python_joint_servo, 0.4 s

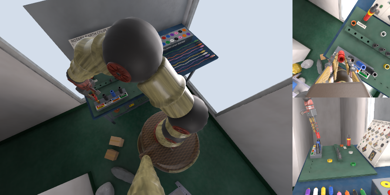R joints -35 5 29 101 -1 33 1, 495 328 1050, 18 12 -98, 58 -82 1, 23. Torso joints 268. Camera 29 167 1736, 36 -20 -91, -48 -88 0
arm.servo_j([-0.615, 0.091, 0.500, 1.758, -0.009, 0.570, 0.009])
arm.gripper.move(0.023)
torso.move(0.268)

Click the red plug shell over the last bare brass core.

arm.servo_j([-0.614, 0.098, 0.509, 1.760, -0.004, 0.549, 0.004])
arm.gripper.move(0.014)
